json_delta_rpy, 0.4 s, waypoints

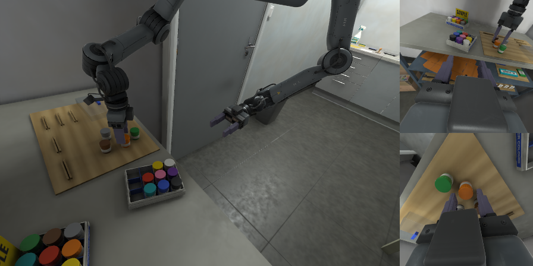R 347 -515 58, 0 0 -100, 100 4 0, 48. L 332 -160 103, 57 -79 -21, -81 -59 0, 60. Base. Camera 876 -345 527, -76 16 -63, 9 99 14

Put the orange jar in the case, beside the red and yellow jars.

{"right": {"position": {"x": -0.1, "y": 0.2, "z": -6.7}, "grip": 0.01}, "left": {"position": {"x": 0.2, "y": 0.0, "z": 0.1}}, "base": {"forward": 0.0, "left": -0.1, "turn_left": 0.0}}
